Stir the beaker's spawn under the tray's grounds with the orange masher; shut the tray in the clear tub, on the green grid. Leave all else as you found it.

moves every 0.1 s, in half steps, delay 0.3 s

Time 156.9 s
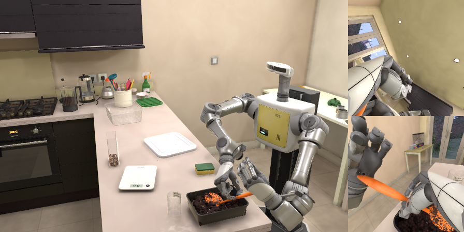C521 R558678485543573448423500436007t517534623i519566624m507548568r489546561e548635618 L565638483472456586574548548000t517462632i525445636m506447634r489445631e635703526

Rt499495500i499505500 Lt503488494i496510495m500502499
Rt499493500i499508500m500499505r500498505 Lt500498498i499508497m501497501
Rm500498508r500497507 Lt499506501i502504499m501495502
Ri499503500m500498508r500498507 Lt498512503i501499501m501495503
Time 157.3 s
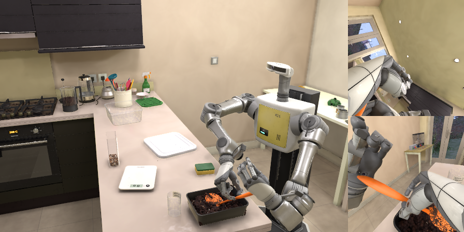C521 R558678485543573448423500436009t517532623i519568624m507548568r489546561e548635618 L565638483472456586574548548000t519451629i524445635m505453631r489445631e635703526

Rm500500506r500499505
Rm500501504r500500504 Lm500497502
Rm500501503 Lt502489497i498508497m500502499
Lt505473489i496517492m499507496
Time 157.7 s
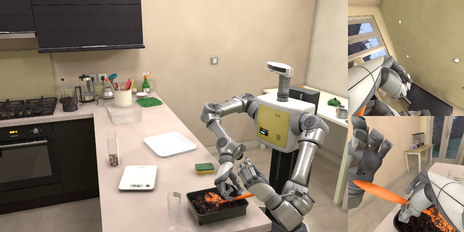C521 R558678485543573448423500436018t516526623i518575624m507546576r489543567e548635618 L565638483472456586574548548000t518456630i526445636m506450633r489445631e635703526

Lt507466483i495520489m499510494
R503500503 Lt505478489i494512493m499506496
Lt502490495i495507496m500501499
Lt500499499i500508497m501497502
